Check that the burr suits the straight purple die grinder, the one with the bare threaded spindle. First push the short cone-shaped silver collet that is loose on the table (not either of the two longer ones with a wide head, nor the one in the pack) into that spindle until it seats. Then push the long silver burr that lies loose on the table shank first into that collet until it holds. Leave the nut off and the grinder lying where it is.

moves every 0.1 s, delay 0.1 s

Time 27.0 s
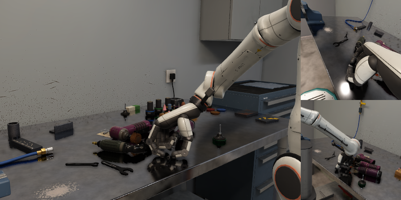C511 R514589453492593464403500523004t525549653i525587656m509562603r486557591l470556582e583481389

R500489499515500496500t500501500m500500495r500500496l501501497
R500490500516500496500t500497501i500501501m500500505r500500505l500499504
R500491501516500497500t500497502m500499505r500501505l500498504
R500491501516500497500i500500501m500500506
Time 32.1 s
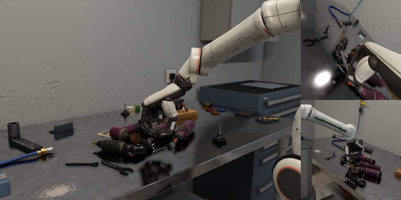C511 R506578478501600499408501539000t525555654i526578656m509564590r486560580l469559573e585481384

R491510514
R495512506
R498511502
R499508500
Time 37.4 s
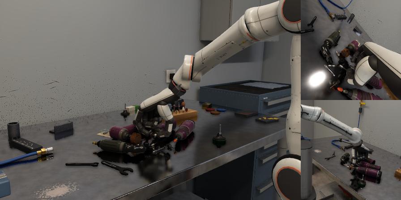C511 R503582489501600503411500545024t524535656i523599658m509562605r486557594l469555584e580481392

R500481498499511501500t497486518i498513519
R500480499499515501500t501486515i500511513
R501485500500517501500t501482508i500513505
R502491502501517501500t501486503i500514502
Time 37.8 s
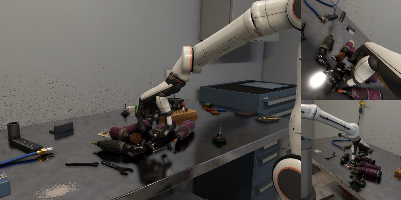C511 R503574489500600501422499563054t522514676i522617677m509562605r486557594l469555584e583481387

R502495502502517501500
R502496503503518500500
R502496503503517500500t500499500
R502496503503517500500
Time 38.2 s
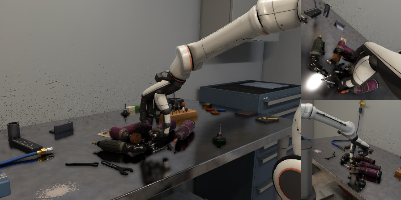C511 R504573491499600504439496579067t522506677i521627678m509562605r486557594l469555584e585481384

R502497502503518500500
R502497503503518500500
R502497503503517500500
R501497504503517500500
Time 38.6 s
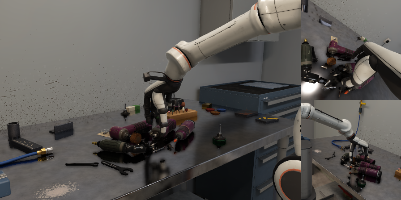C511 R505571493500600508461492592067t522506677i521627678m509562605r486557594l469555584e586481382

R501498503503518500500
R502498503503518500500
R502497503503517500500
R502497504503517499500
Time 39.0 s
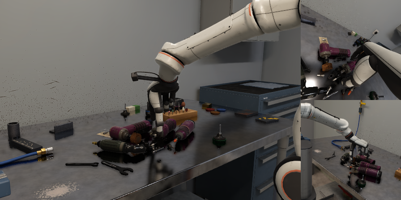C511 R506570494501599512487488598067t522506677i521627678m509562605r486557594l469555584e585481384

R502498504503518499500
R502498503503518500500
R501497503503518500500
R502498503502517500500
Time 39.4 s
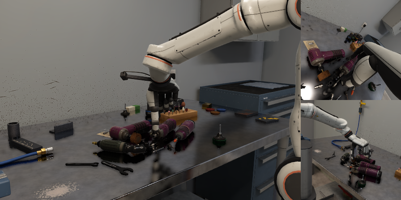C511 R507568497504598517517483597067t522506677i521627678m509562605r486557594l469555584e579481389

R502498503502517500500
R502498503502516500500
R501498502502513500500
R501500501501509499500
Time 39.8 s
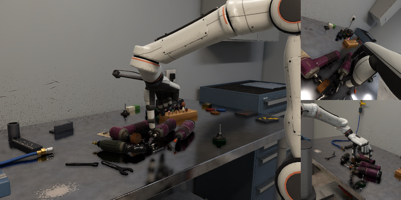C511 R507567498507598519537480591067t522506677i521627678m509562605r486557594l469555584e574482393

R500500500500504499500
hold
hold
R501500499500500500500
hold
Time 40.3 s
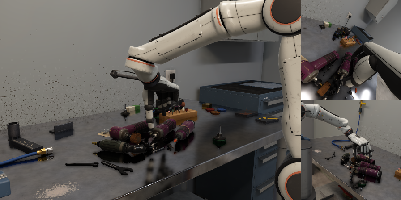C511 R507567499509598519542479588067t522506677i521627678m509562605r486557594l469555584e572482395

R501503500
R501508501
R501515501501500499500
R501518500502500499500
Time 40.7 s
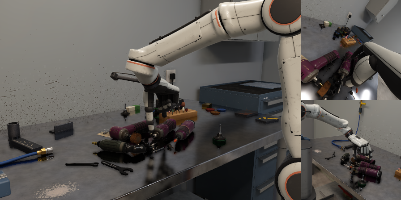C511 R508570499509598519542479588067t522506677i521627678m509562605r486557594l469555584e571482395

R501517500
R501513499501500500500
R502511499
R501509498
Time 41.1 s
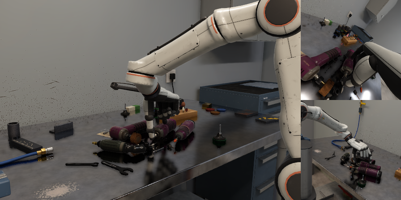C511 R508576499510597521542477588068t522506677i521628678m509562605r486557594l469555584e569483396

R502510499
R502510499
Ri501496500
R502509500
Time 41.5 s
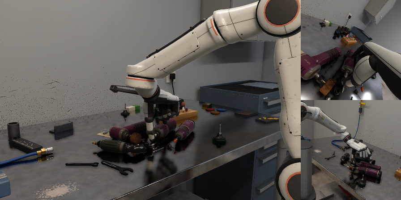C511 R508577499510597524541474587069t522506677i521630678m509562605r486557594l469555584e569483396

Ri501494501
hold
Rt500501500i501492501
R503508501t499507500i500488501
Rt500501500i501495501
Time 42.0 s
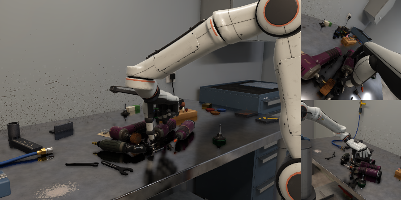C511 R508577499511596525541473587068t522506677i521630678m509562605r486557594l469555584e569483396

Rt500511500i501485501m500500497r500501497l501501498
R502509500t500511500i501485501m500500495r500500496l501501497
Rr500500496l501501496
Rt500510500i501484501m500500496r500500496l500500497
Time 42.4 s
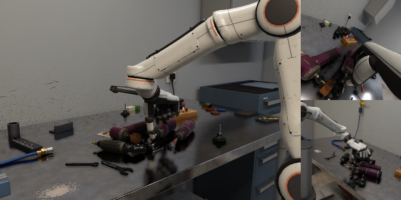C511 R508577499511596525541473587063t521511677i521628678m509562602r486557591l470556582e569483396

Rm500500497l500501497
Rm500500497r499501497
Rt501510500i502483501
Rt501511500i502482501
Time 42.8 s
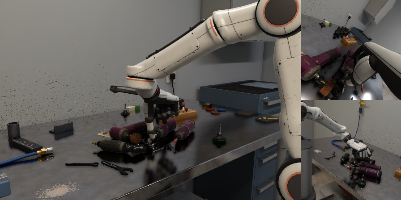C511 R508577499511596525541473587062t521512677i520628678m509562597r486558586l470557578e569483396

R503509500t501512499i502481500r500501499
R503509501t501513499i502480500
R503509502t501515499i502478500
R503509501t501517500i502477500m500500499
Rt501519500i502476500l501500499
Rt501520499i502475499
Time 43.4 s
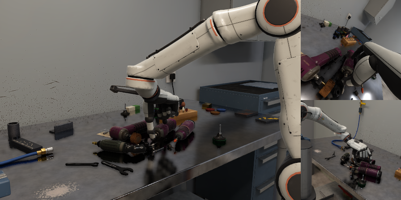C511 R508577500511596525541473587062t521511677i521627678m509562596r486558586l470557578e569483396

Rt501520498i502474499m500500499r500501499
Rt501521498i502474499r500501499l500500499
Rt502523498i503472499r500501499
Rt502524498i503471499m500501499r500500499
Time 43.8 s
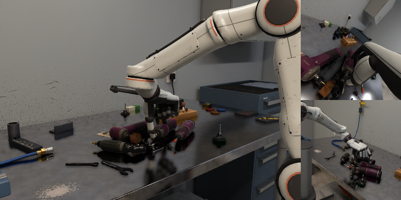C511 R508577500511596525541473587057t521515677i520624677m509562595r486559585l470557577e569483396

Rt502525498i503470498m500501498r499500498l501500499
Rt502526497i503469497
Rt502526497i503469497m500500498r500501498l500501498
Rt500498500i501497501m500500501r500500501l500500501
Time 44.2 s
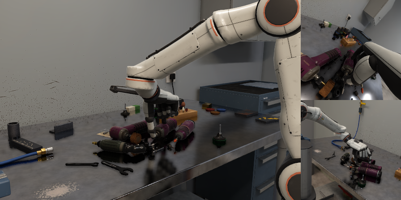C511 R508576500511596526541472587053t521518677i521620678m509563594r486559583l470557576e569483396

Ri501497501m500498511r500498509l501498507
Rt500497500i501496501l500499506
Rt500494499i501500500m500500508l500500504
R502510499t500489500i501506501m500501503r500500503l500500502
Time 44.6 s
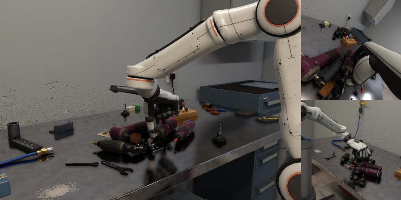C511 R508576500511596525541473587054t521515677i521620678m509561603r486557591l469556581e569483396

R502509498t500492500i501507501r500500502l501500502
R502507498i501506500
R501504498i501502500l501499501
R501502498
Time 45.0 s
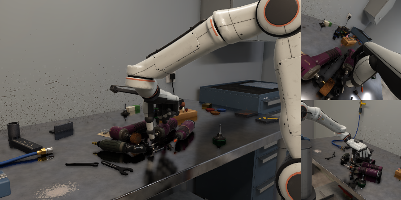C511 R508577499511596524541474587068t521506677i521628678m509562605r486557593l469556583e569483396

R501501498l500499501
Ri500498501
Ri500496501
hold
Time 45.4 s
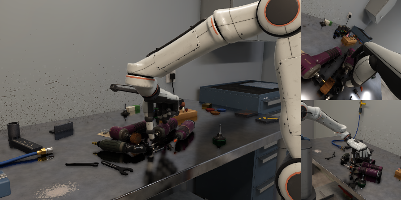C511 R508577498510597522541475588069t521506677i522631678m509562605r486557594l469555584e569483396

Ri500495500
R501501499i500494500
R501498499i500494500
R501493499i500493500
R500487499
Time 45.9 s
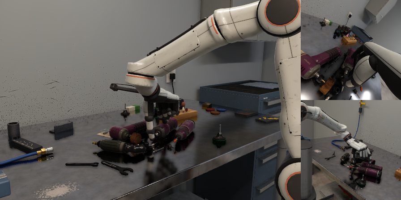C511 R508576498510597522541476588068t521506677i522628678m509562605r486557594l469555584e569483396

R500483500i499499500
R501489500i499503500
R501496499i500503500
hold
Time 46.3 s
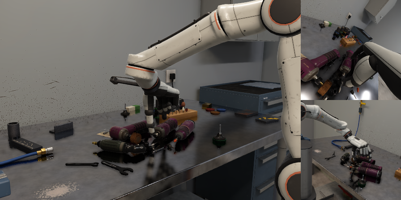C511 R508571498510597521542477588066t521506677i521625678m509562605r486557594l469555584e571482395

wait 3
R500500500
hold
hold
Ri500499500
R501500497500497500500t500506500i500493500
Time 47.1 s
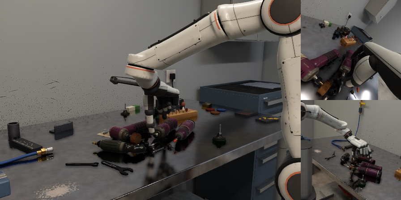C511 R508571498510597521542477588067t521506677i522626678m509562605r486557594l469555584e571482395

R502501494499493500500t500512500i500488500
R503501490498488500500t500512500i500488498
R504501487498484500500t501509498i500488489
R504501485498482500500t500509492i501488481
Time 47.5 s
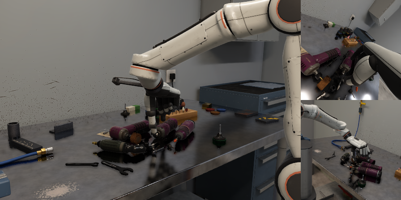C511 R508572495508598520529479593049t521518677i522613676m509562605r486557594l469555584e578481390

R504501485497481500500t500510484i502489482
R504501484497481500500i502490490
R504501485497482500500t500503491i501490497
R503501485497482500500t501506492i501489500
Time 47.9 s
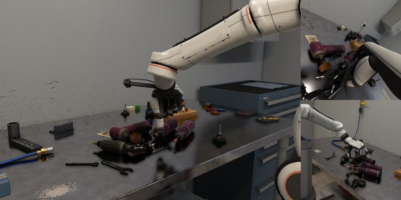C511 R510573490504598518505482598030t522529662i524599657m509562605r486557594l469555584e586481383

R503501486497482500500t502512494i500495500
R504502485497481500500i500495500
R504502485496481500500t501507499
R504502485496482501500t501502500i500498500
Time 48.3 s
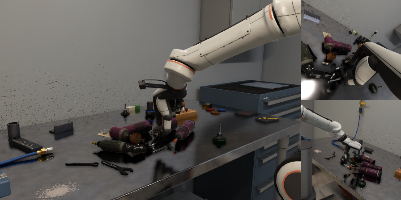C511 R511574483500599514478486597015t523539655i525590657m509562605r486557594l469555584e594482376

R503501486497482501500t501501500
R503501486497482500500t500503500
R502501487497483500500t500501500l501500500
R502502490497487500500t500502499i500496498m500500499r500500499l501500499
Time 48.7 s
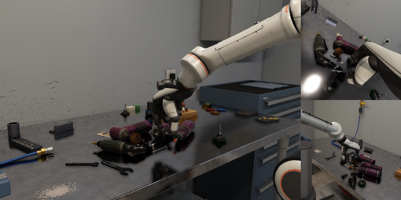C511 R512575476497600509449491586011t524543655i525588657m509562605r486557594l469555584e598483368

R501501493497491500500t500501500i500499500m500500501r500500501l501500500
R500500495498494501500t500502499i500498499m500500501r500500499
Rt501505498i501496498m500500497r500501497l500501498
Rt500502500i500501500m500501500r500500501l500500501
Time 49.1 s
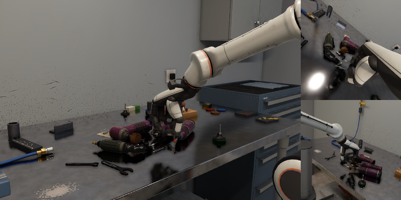C511 R512575473496600506439493579009t524544654i525587656m509561605r486557594l470555584e598484366

Rt500500501m500500501r500500501l500500501
R500500500
hold
hold
